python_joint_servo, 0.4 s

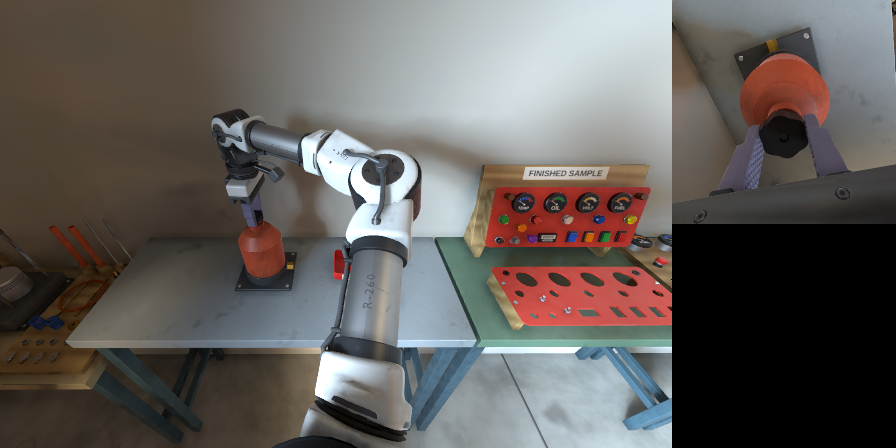R joints 31 112 -97 77 -67 89 150, 827 80 1063, 0 -1 -100, -96 28 0, 39. Torso joints 669. Base. Camera 254 -17 1473, 76 -15 -63, -20 -98 0
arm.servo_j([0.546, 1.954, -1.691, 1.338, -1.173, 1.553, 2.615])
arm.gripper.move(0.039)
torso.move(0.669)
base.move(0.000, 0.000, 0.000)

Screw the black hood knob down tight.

arm.servo_j([0.545, 1.953, -1.691, 1.337, -1.176, 1.558, 2.596])
arm.gripper.move(0.051)
